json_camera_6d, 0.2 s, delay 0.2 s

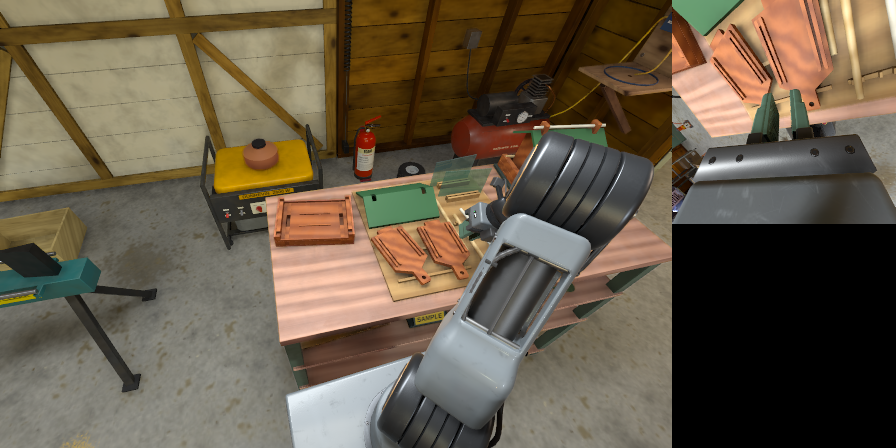R 338 19 782, -28 36 89, 95 21 22, 17. Base. Head -16 48. Camera 1604, 0 -67 -74
{"arm": {"position": [0.338, 0.019, 0.782], "rotation": [0.106, -0.910, 0.401, 0.954, 0.207, 0.217], "gripper": 0.017}, "base": [0.000, 0.000, 0.000], "head": [-0.278, 0.838]}

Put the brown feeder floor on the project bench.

{"arm": {"position": [0.391, 0.018, 0.847], "rotation": [-0.120, -0.962, 0.244, 0.982, -0.078, 0.173], "gripper": 0.017}, "base": [0.000, 0.000, 0.000], "head": [-0.278, 0.838]}
